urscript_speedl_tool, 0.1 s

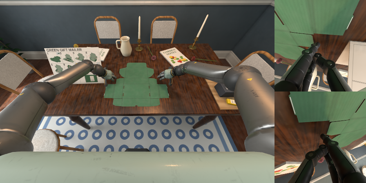R 224 689 638, -35 81 47, -94 -30 -18, 0, tips 0 23 137, 23 9 156, 0 31 156, -23 9 156. L -226 689 626, 17 86 48, -99 15 8, 0, tips 0 -23 137, 23 -9 156, 0 -31 156, -23 -9 156. Base. Head 0 55. Camera 1497, 0 82 57, 100 0 0

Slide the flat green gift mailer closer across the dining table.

speedl(in_tool([0.012, -0.008, 0.019, 0.00, 0.00, 0.00]), a=5) # right
rq_move(255) # right
set_thumb([0.000, 0.010, -0.008]) # right
set_index([0.000, 0.000, 0.000]) # right
set_middle([0.000, 0.019, 0.007]) # right
set_ring([0.000, 0.000, 0.000]) # right
speedl(in_tool([0.010, 0.003, 0.020, 0.00, 0.00, 0.00]), a=5) # left
rq_move(255) # left
set_thumb([0.000, 0.000, 0.000]) # left
set_index([0.000, 0.000, 0.000]) # left
set_middle([0.000, -0.011, 0.010]) # left
set_ring([0.000, 0.000, 0.000]) # left
set_base([0.000, 0.000, 0.00])
set_head([0.00, 0.00])
